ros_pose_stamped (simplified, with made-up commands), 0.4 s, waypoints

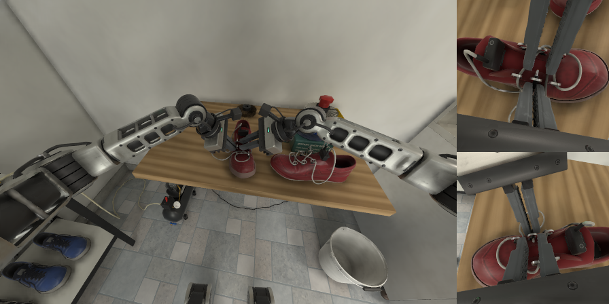R 503 -31 90, 25 73 -64, 94 -2 35, 15. L 511 10 70, 31 -47 -83, -93 2 -36, 4. Base. Camera 121 4 431, 71 3 -71, 5 -100 0
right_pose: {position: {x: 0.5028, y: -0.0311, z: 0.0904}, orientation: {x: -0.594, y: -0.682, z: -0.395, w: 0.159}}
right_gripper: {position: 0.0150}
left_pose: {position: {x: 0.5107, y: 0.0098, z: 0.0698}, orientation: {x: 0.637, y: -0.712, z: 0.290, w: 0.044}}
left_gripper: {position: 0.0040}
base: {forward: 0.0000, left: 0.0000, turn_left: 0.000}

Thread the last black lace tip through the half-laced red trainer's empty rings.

right_pose: {position: {x: 0.5052, y: -0.0232, z: 0.0827}, orientation: {x: -0.595, y: -0.682, z: -0.394, w: 0.159}}
left_pose: {position: {x: 0.5098, y: 0.0078, z: 0.0708}, orientation: {x: 0.638, y: -0.712, z: 0.290, w: 0.044}}
left_gripper: {position: 0.0000}
base: {forward: 0.0001, left: 0.0001, turn_left: 0.000}
